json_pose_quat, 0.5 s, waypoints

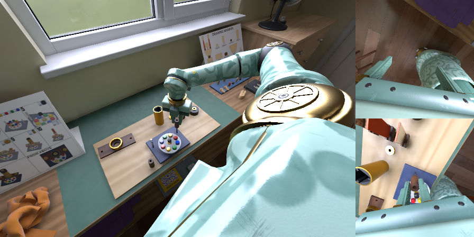R 379 -378 838, 1 0 -100, -94 -34 -1, 21. L 243 297 673, 0 0 -100, 0 -100 0, 110. Base. Head -52 49. Camera 131 -62 1325, 40 -52 -76, -79 -61 0
{"right": {"position": [0.379, -0.378, 0.838], "rotation": [0.003, -0.820, 0.573, -0.004], "gripper": 0.021}, "left": {"position": [0.243, 0.297, 0.673], "rotation": [0.000, -1.000, 0.000, 0.000], "gripper": 0.110}, "base": [0.000, 0.000, 0.000], "head": [-0.916, 0.862]}

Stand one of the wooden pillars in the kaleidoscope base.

{"right": {"position": [0.379, -0.378, 0.792], "gripper": 0.011}}
